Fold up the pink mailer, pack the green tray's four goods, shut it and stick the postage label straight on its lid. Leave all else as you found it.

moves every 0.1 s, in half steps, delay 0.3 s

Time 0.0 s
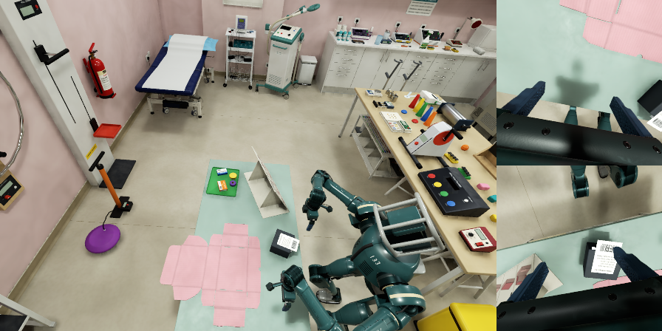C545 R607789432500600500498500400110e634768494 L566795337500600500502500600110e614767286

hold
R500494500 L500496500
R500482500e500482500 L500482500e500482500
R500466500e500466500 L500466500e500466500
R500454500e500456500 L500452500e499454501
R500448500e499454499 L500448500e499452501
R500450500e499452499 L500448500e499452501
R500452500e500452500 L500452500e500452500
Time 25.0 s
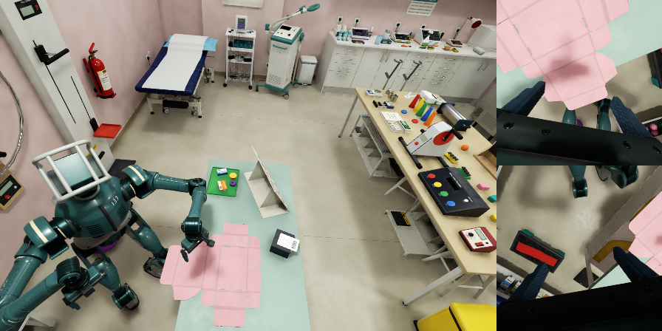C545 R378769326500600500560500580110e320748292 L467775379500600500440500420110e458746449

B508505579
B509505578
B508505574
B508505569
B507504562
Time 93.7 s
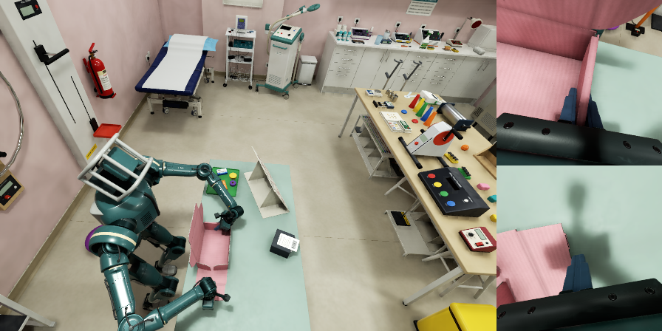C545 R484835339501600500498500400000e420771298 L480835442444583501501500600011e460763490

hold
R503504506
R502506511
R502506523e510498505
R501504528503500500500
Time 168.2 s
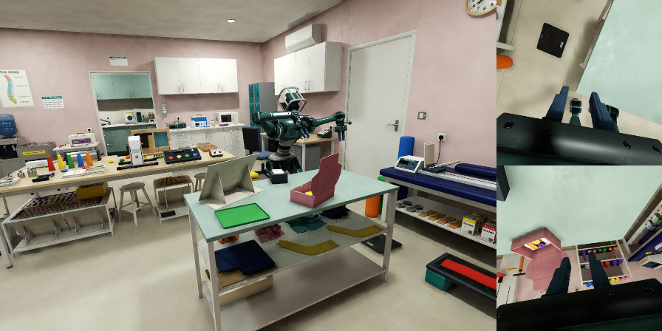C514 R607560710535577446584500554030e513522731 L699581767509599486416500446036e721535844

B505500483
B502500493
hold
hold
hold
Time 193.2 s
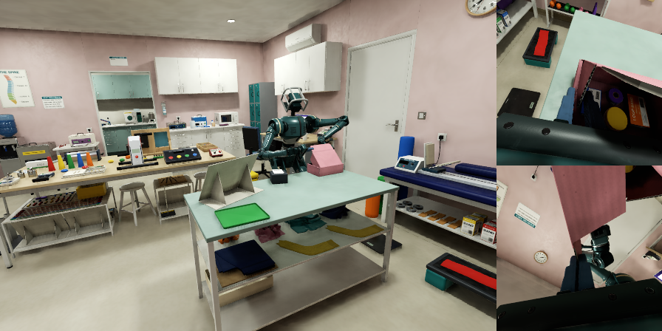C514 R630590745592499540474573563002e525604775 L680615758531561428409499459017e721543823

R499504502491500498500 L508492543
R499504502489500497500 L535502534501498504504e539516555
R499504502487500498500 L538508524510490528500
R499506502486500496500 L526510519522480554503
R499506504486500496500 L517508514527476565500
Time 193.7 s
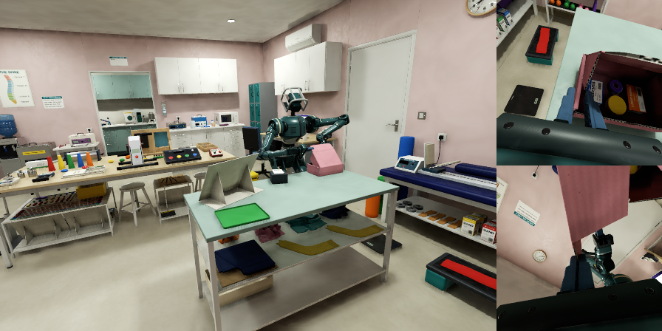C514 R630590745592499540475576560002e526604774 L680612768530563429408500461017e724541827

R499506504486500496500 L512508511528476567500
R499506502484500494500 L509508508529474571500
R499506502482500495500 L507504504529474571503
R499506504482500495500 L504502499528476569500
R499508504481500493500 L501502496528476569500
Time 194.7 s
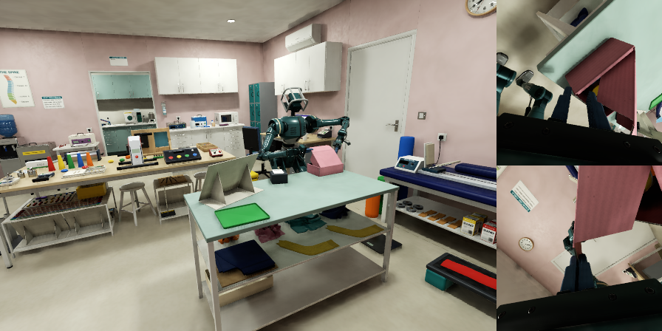C514 R629593747592500540484592536002e526607777 L686614771457584466472452417026e737548857

R499508502476500490500 L493492477528474569503
R499510502476502490500 L495494476526474569500e489572491
R499510502474502491500 L497494476526476569500e482590497
R499510502474500491500 L495502474524478560500e477588494
R501510502474500489500 L491512469518482549500e474578489
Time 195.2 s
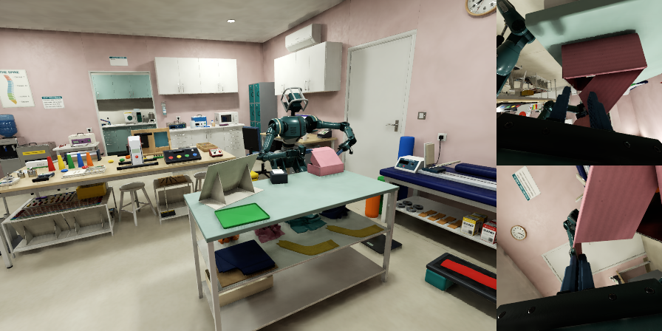C514 R629595747592499540493598518002e527609779 L685613765420551468520472406029e737560854

R499512502472500489500 L484530473510490528500e473566485
R501510502474500489500 L480544481e473556485
R500506500483500492500 L485542490e476544490
L493536496e480534497
L498522499
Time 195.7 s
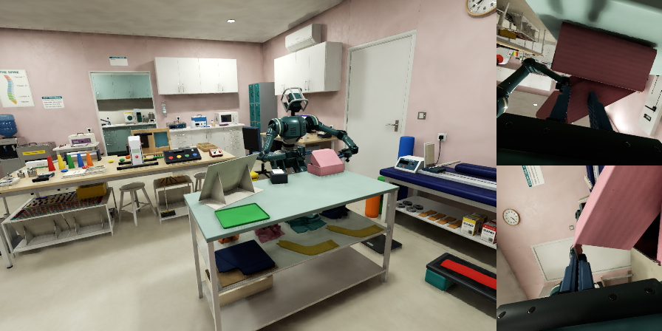C514 R629598748592500540502600495002e528612782 L683617758410521462539500408029e731582851

hold
L499518502
hold
R501500502496496499500 L499516502
R500504500486500494500 L498506501
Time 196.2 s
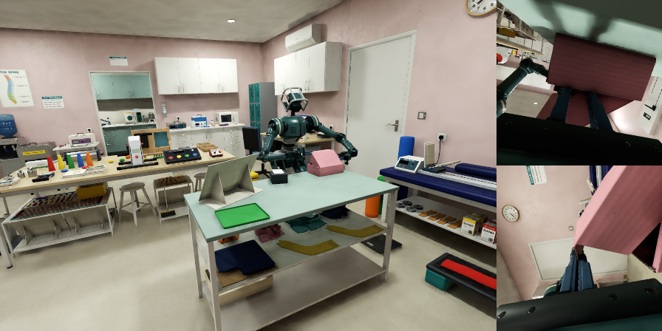C514 R629598748592500538504600491002e529612783 L681621757410519461539500408029e727589850

R502510499474502489500 L498496499e501500504
R501512498467502487500 L495496497e499504502
R501512498463502486500 L491498496e496508501
R501514498460502483500 L493510498e492512500
R504518499455500482500 L496520499e489516499
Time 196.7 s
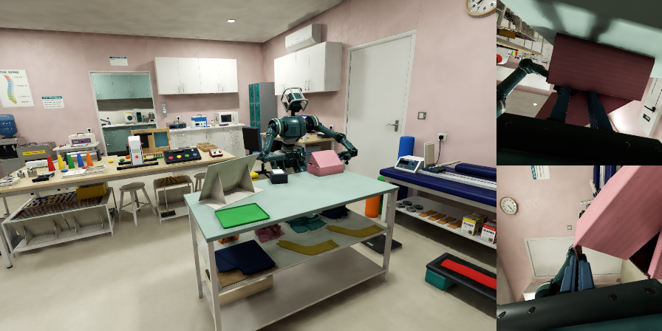C514 R629600748592500538509597479002e529613783 L681620757410520462539500408029e727589850

R503520497450500479500 L498528501e489518499
R501522498446500478500 L499534502e490518501
R502522499448500478500 L501536504
R502522499453500480500
R501522502469500486500 L501534504
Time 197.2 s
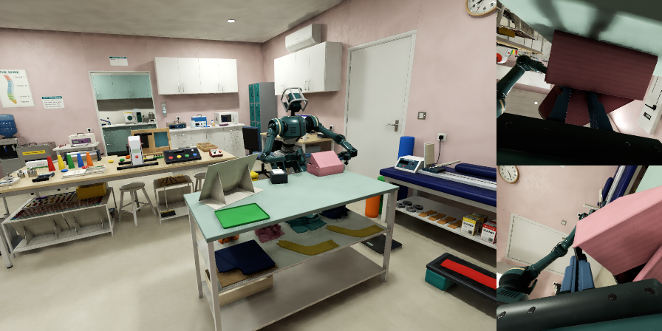C514 R629604748593500538523579443002e532616786 L680620756410518461539499408029e725592849

R500520506490500495500
R498510513530500510500
R494500516563500523515
R496494514570500527510
R498490509566500525516
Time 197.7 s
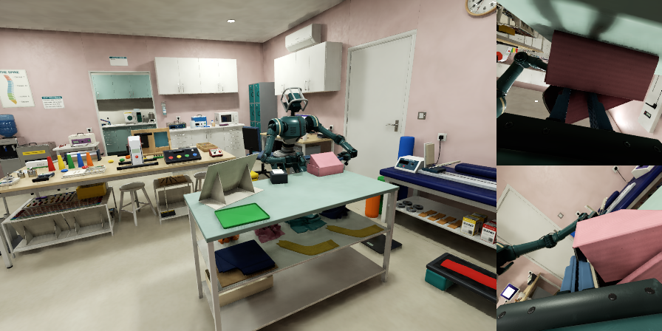C514 R628609749593501537529559425002e534619789 L680620756409516461539499408029e724593849

R492490500549500519500
R481494493533500513521
R466496485519500507500e482490501
R456496479507500502517e482492503
R470494477476500490500
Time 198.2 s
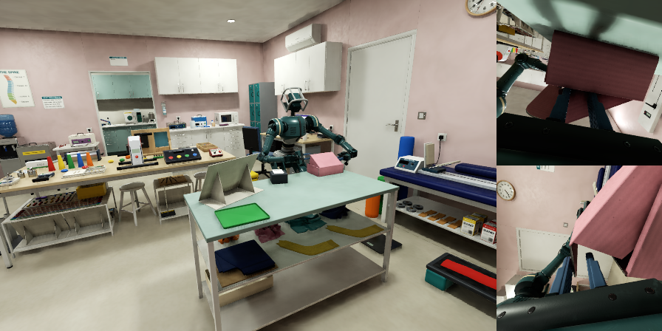C514 R626607752593500537513594468028e528616789 L680620756409516461539499408029e724593849

R491490478446500478518
R507486481430500473500
R510488483427500471517
R507488481429500471500
R507488481427498471517
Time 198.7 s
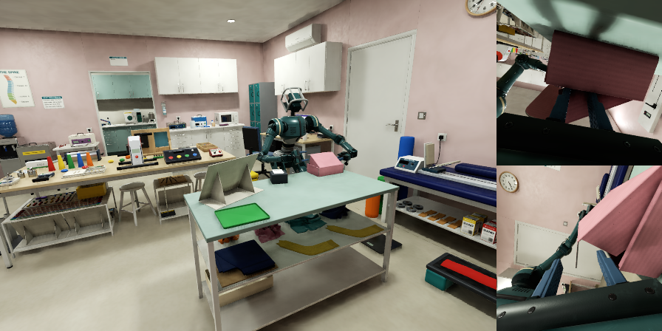C514 R619605747593500537520584450062e526615789 L680620756409516461539499408029e724593849

R510488483430500473500
R510488485434500473500
R507492490458500483500
R505498494
hold
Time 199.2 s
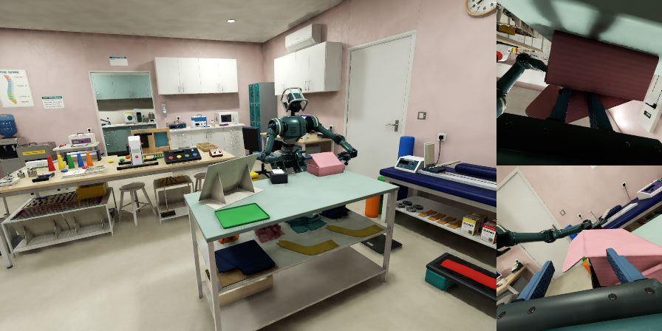C514 R621601743593500537536528411088e533617787 L680620756409516461539500408029e724593849

hold
hold
hold
R503504497
R503504495
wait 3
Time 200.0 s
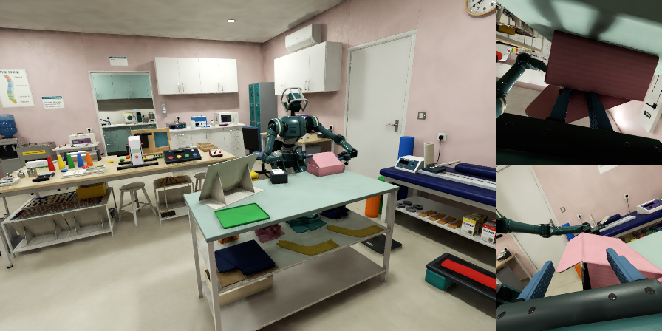C514 R622600742593500537537515408088e535617786 L680620756409516461539500408029e724593849

R527510515496504499503 L501542504
R553516530489506497496 L501548504
R566516535484504494500e535524527 L501550504
R566516525479502492489
R552520514467500487500
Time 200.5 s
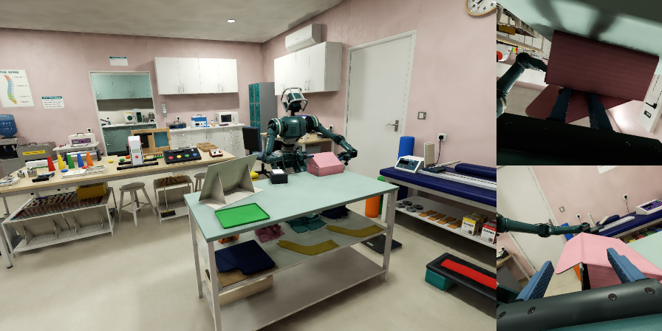C514 R625601744593500536536512407091e536618787 L680620756409516461539499408029e724593849

R530524502456500484491 L501550504507498488500
R515524494449500482500
R509522489447500482491
R507520488451500483500
R506516486458502485493
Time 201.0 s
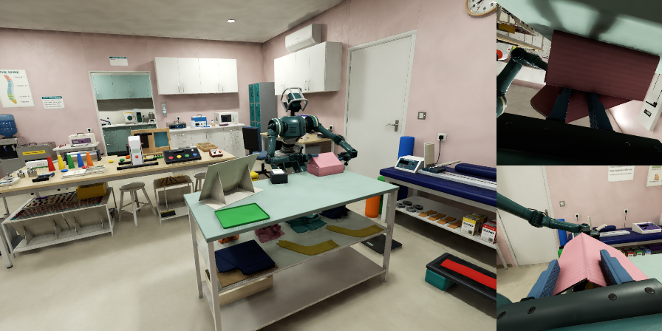C514 R637606750594499535534480408068e544622791 L680620756409515461539499408029e723594849

R506512486466502489500
R507512488472500491496
R504518493479500494500
R501524498484500494500
R500528500489502497496
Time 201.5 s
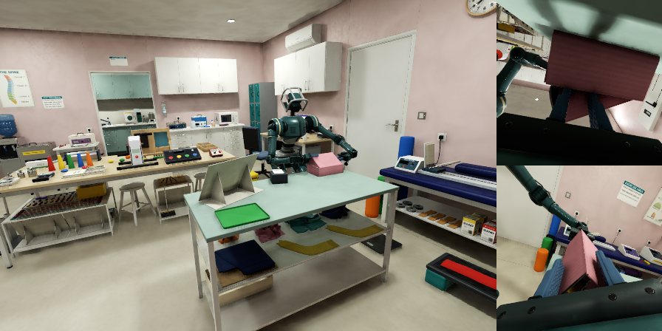C514 R638609748594500535528442424052e547623791 L680620756409515461539499408029e723594849

R500526500493502498492
R500524500501500502500
R498522501509500504500
R500518500521502508500
R499514498528502511500
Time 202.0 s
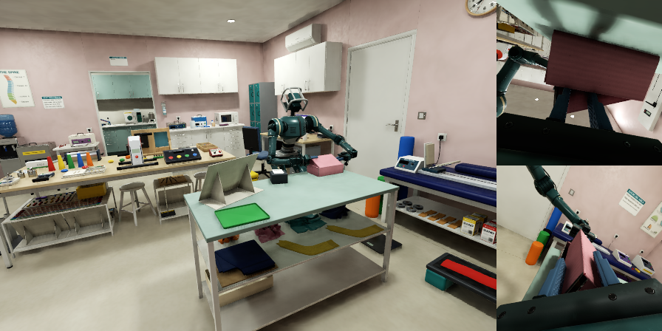C514 R638613749594500535525431432046e548623793 L680620756409515461539499408029e723594849

R501510496521500508500
hold
R501506496505500503500
hold
hold
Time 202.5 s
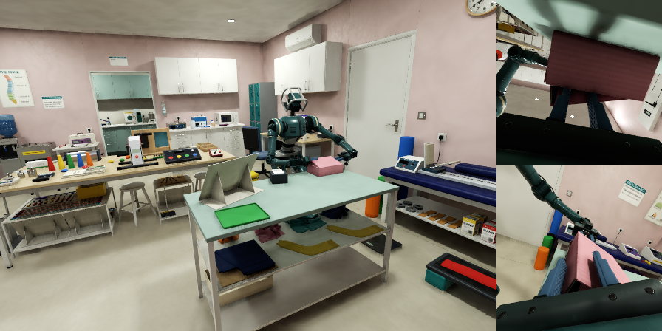C514 R638616750594500535529443423045e547624794 L680620756409515461539499408029e723594849

R498502499533502513507e495502504 L503524503
R494498502564502525513 L507502502
R490492503575502530500 L518486505
R489494505569502530504 L530470510
R490506509543500525500 L539448514
R493520510512500521500 L539440514499502496505
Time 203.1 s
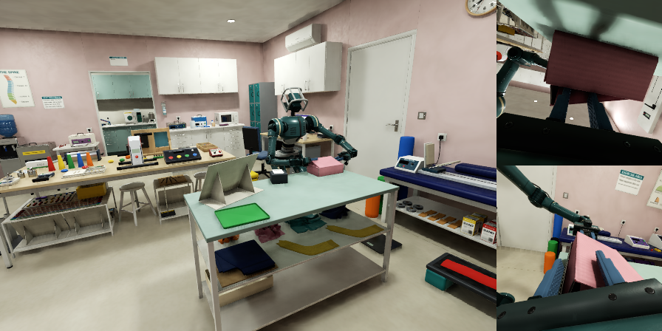C514 R637615750594500535532465412058e545624794 L680620756410518461539500408029e724593850

R495526510497500520500 L519448501494514485500
R495528506495500520500 L498460486488528472500
R497528503495500518500 L486470479486534467500
R499528502494500514500 L486474479486534467500
R501522502497500511500 L484478480486532467500
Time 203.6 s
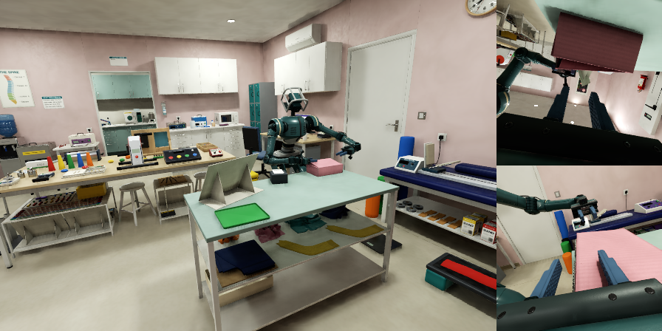C514 R636617752593510534535499406062e540622793 L688608758410524464536497407034e729586852

R500520500 L481484478486534465500
R500518500499500504500 L479490477486534465500e480456437
R498514501e504504505 L478494475486534465500
R498490501 L476498474486532465500
R498464499505504503497 L472502475486534465500
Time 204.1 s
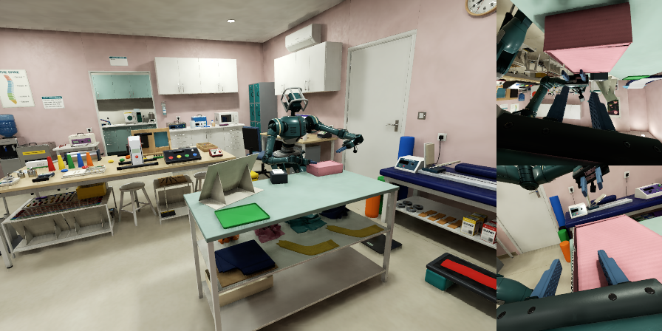C514 R635621753592521534535499406061e538621792 L684601753414549487502477403034e726576835

R485448490511518486500 L469506474486534465500
R465456481517536472497 L467508474486534465500
R448460473523550464500 L467508474484532467500
R436456467528560461497e490526624 L469508474484532467500
R426454461535566456500 L469510474486534465500
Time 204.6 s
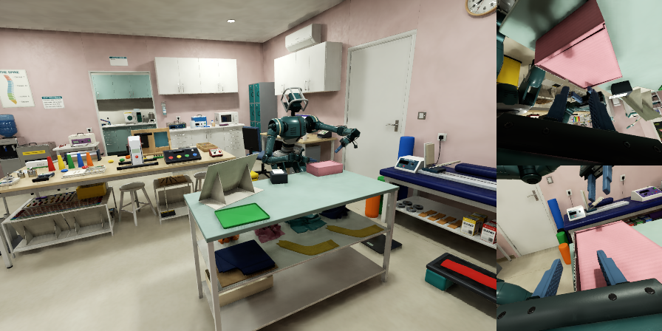C514 R634615752594518529529500404059e536621794 L677601746432574504463470412034e718566819

R419454457542570452497 L469508472486534465500
R412456457546572449500 L470506469484532465500
R407460458548572449497 L471506471484532465500
R402468458552568449500 L470508469486534465500
R405478461550560456497 L473506470487532468500
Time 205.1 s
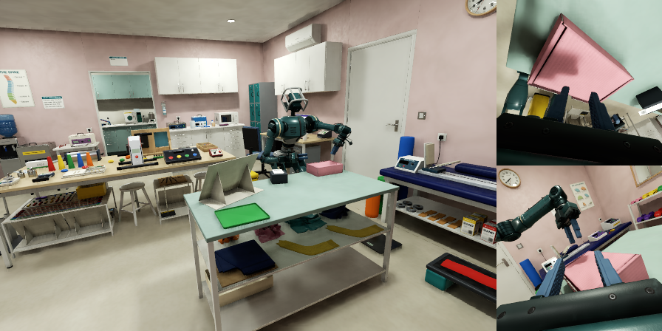C514 R617604743595481474480527406050e535627825 L669603739461592509430477433034e705559807

R430486475537542468500e490486536 L479504479489522478500
R461492486520524482500e479490512 L488500489495510489500
R479500492512514490500e461492495 L496502495496506495500
R481496493508512491500e429486477 L496502495496506495500
R482490495507510490500e380468445 L494500495498504494500
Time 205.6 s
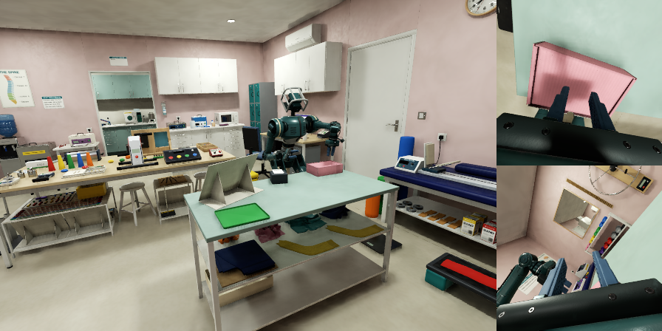C514 R593597733556475421457573447044e540624847 L662604732491599504410493457034e693554800

R479498494510510491500e362450421 L494500495498504494500
R477510492514510492500e405456440 L494502495498506494500
R479506492512512492500e458476471 L496502495496506495500
R479502494510512493500 L496500495496504495500
R468504489518516489497 L497500497499504496500
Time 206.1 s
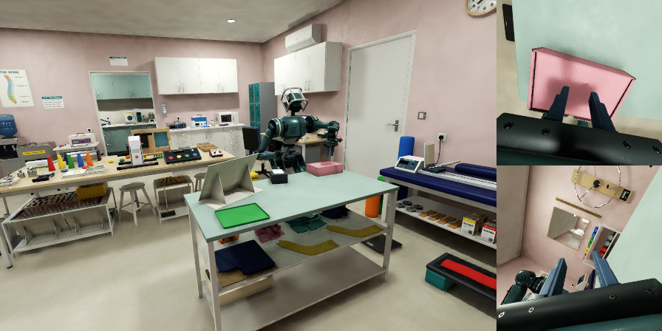C514 R588596731544478413459581459044e516617837 L661604730496600502408497462034e691553799

R436510479533528478500
R416520475544536473497
R414526477546534472500
R419526480545530474500
R428524481541524478500e466472470
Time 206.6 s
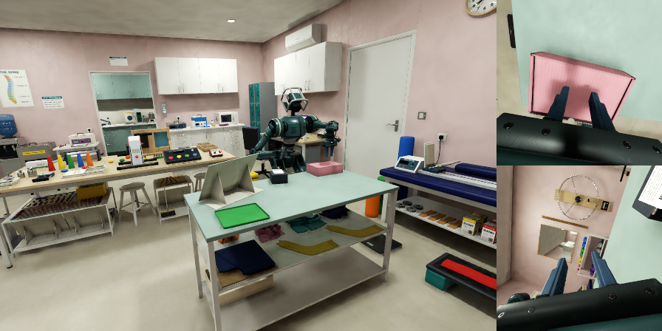C514 R578597728528490405465591480041e509612832 L660604729500600500406500465034e689552798

R437522485538518481494e464466469
R447520488534512482500e467462472
R457518490531508485500
R464516492530504487500
R476512495524502491500 L499500498
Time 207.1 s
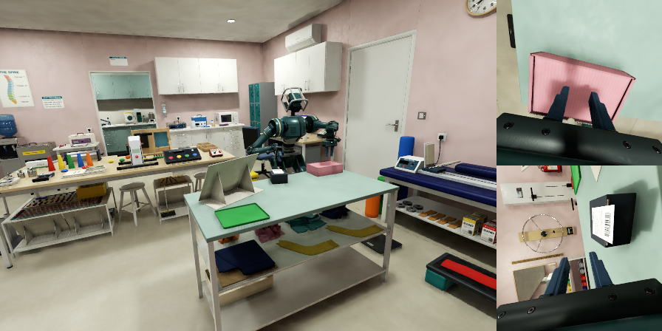C514 R558604723505525403486596524032e500605826 L660604729500600500406500465034e689552798

R487504500
R496502501504500499503
R500500500
R499500498500500500495
hold
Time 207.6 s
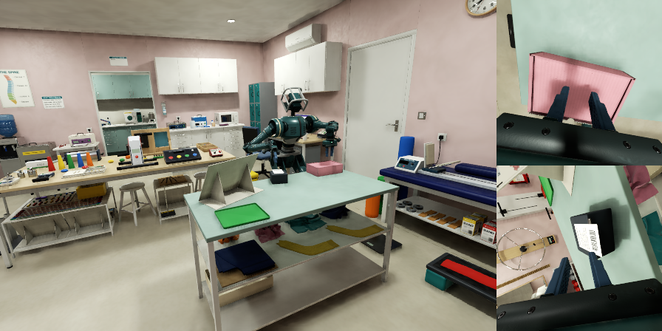C514 R549607721506545411497589545032e493597821 L660604729500600500406500465034e689552798

R500500500
hold
hold
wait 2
R499498502
hold
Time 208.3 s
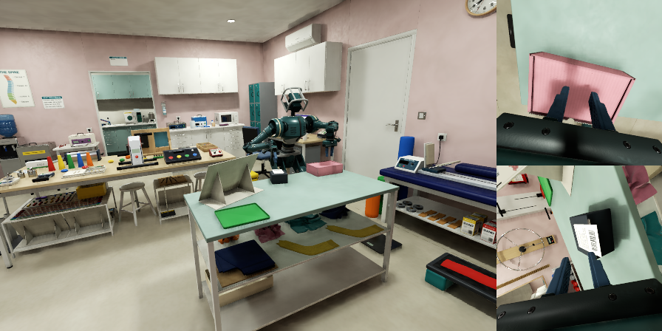C514 R549607721506546411497589546030e493597821 L660604729500600500406500465034e689552798

hold
hold
R499522498494500500500
R499544496487500500500
R500558492483498499500
R500558485483498499503
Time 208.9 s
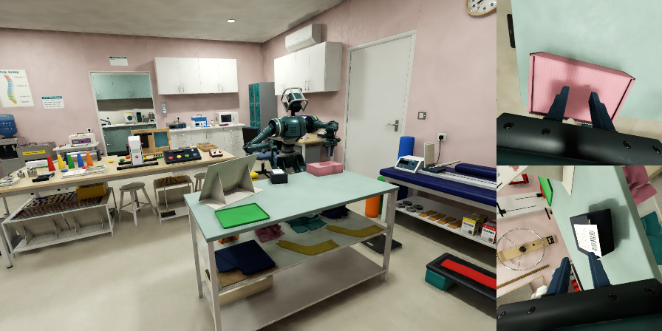C514 R549607721506545411497589545030e493597822 L660604729500600500406500465034e689552798

R500548473
R504530463496500499495
R502516464
R500508473500500500482
R502502485
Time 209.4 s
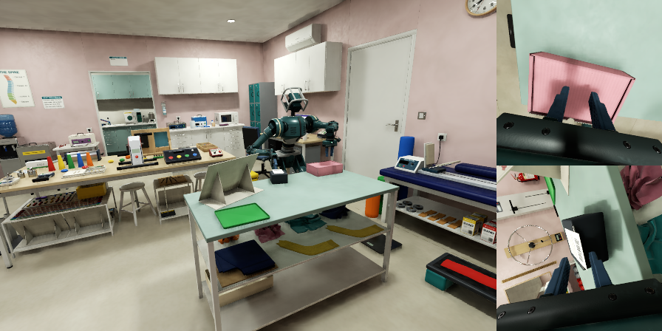C514 R549621717507534406497594534033e501606830 L660604729500600500406500465034e689552798

R500498494500500500481
R499498498
R499500498
hold
R501508502
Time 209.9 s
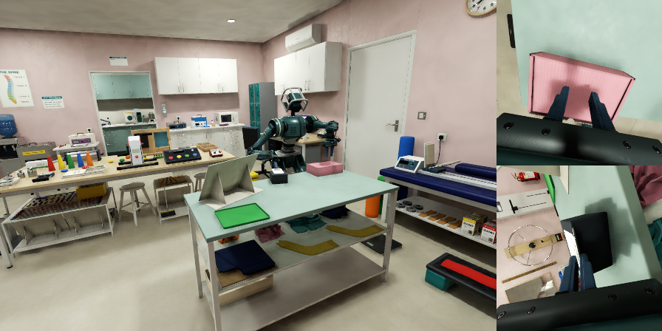C514 R550622711507534406498594534001e503608825 L660604729500600500406500465034e689552798

hold
hold
R500490500506500500500
R501470498511500501500
R501438498511500501500
R506422500509500502500
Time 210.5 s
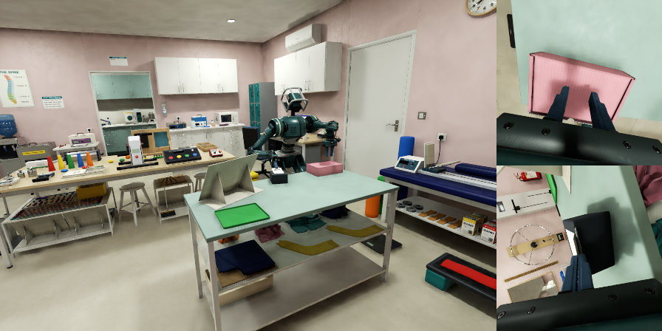C514 R550621711507532406498595532000e503608825 L660604729500600500406500465034e689553798

R530428510509498502500
R556442521506496500500
R579468527504494501500
R592490529502492499500
R599500532500492500500
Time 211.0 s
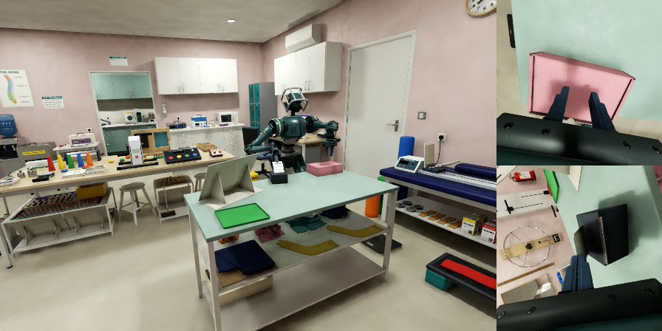C514 R552606712507540409497591540000e496600814 L660604729500600500406500465034e689552798

R597502532500492500500
R596502530499492498500
R598504530499492498500
R599504532500492500500
R599504532500492500500
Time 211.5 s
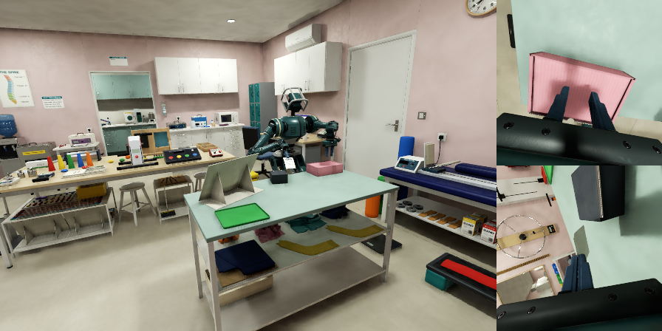C514 R576602720512542410494591542000e507607800 L660604729500600500406500465034e689552798

R599504532499492498500
R599504532499492498500
R599504532500492500500
R596502530500492500500
R599502532500492500500
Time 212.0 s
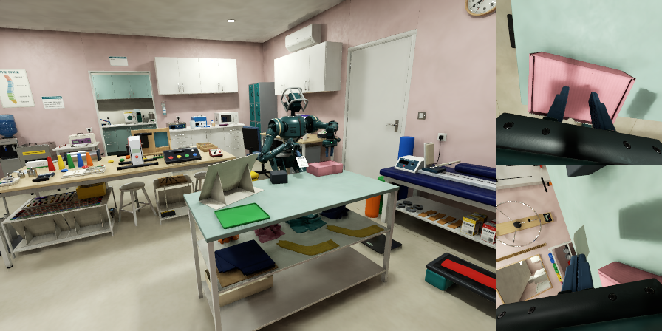C514 R602603728519542411492591541000e529619794 L660604729500600500406500465034e689552798

R597504532500492500500
R597504532500492500500
R592502529499492498500
R581502526499492498500
R567502522500494500500
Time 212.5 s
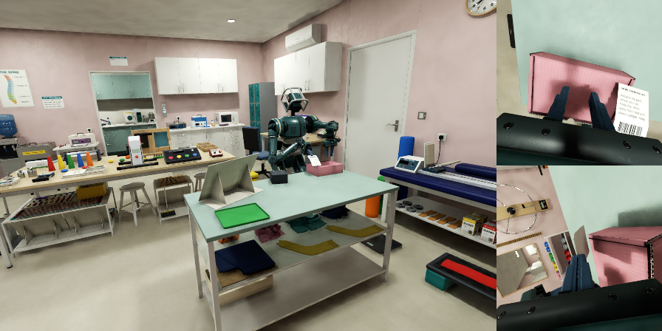C514 R629604737525541412489591540000e553624792 L660604729500600500406500465034e689552798

R553502516500496500500
R541502513500496500500
R521502508
R507500502
hold
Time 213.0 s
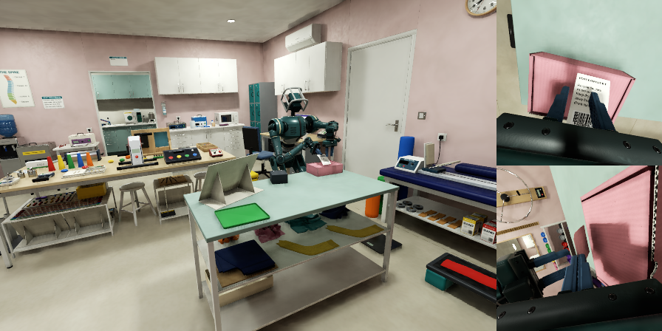C514 R649604743529541414487591539000e570623794 L660604729500600500406500465034e689552798

hold
R498512507498498499500 L492514502
R498526513 L487528504
R494536516496500499500 L488538503500502500500e498512499
R495540518495500497500 L496542501
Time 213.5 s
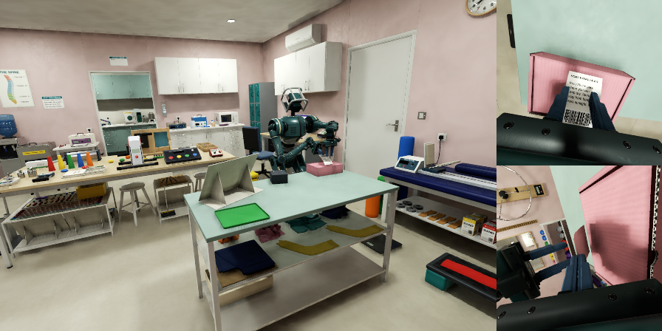C514 R652605744531540414486591538000e572623794 L660605729500600500406500465034e689552798

R495540518495500497500 L498544501
R494536514496500499500 L500540500
R495530510496500499500 L500538500
R498522507496500499500 L502534499
R499514504 L500528500
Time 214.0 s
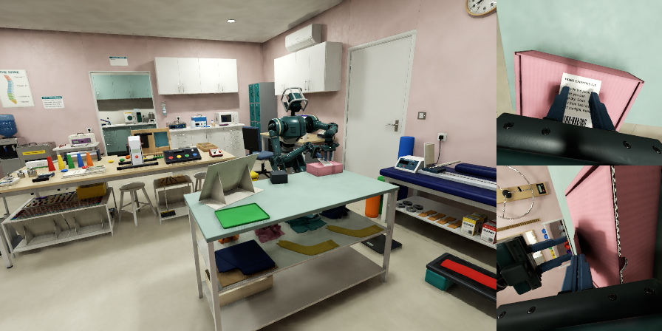C514 R651614749532536412488593534000e565625798 L657615730500600500406500466034e688557798

L500524500
R500504500 L500518500
L500514500
L500516500
R500500500 L500518500
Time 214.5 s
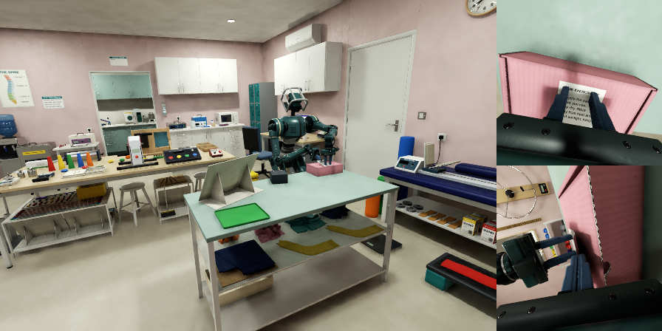C514 R650619750532534412488594532000e562626800 L658623730500600500406500466034e687561798

hold
hold
R499496502500500500514 L500514500
R497494505500500500512 L500512500
R494494514
R492498523
